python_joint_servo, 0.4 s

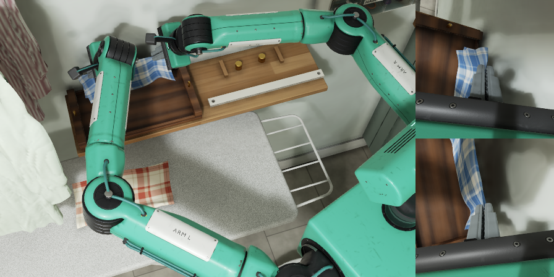R joints 98 5 -90 67 -108 63 -10, 783 105 1148, 57 26 -78, 82 -29 50, 2. L joints 102 32 -98 70 -110 72 -62, 839 274 1144, 56 18 -81, 82 -30 49, 2. Torso joints 674. Base. Camera -41 532 2311, 40 -29 -87, -59 -81 0
right.servo_j([1.708, 0.091, -1.574, 1.167, -1.892, 1.106, -0.176])
right.gripper.move(0.002)
left.servo_j([1.779, 0.561, -1.717, 1.230, -1.928, 1.254, -1.081])
left.gripper.move(0.002)
torso.move(0.674)
base.move(0.000, 0.000, 0.000)

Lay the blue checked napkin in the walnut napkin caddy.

right.servo_j([1.646, 0.099, -1.641, 1.237, -2.026, 1.045, -0.060])
right.gripper.move(0.004)
left.servo_j([1.703, 0.608, -1.744, 1.323, -2.034, 1.159, -0.964])
left.gripper.move(0.003)
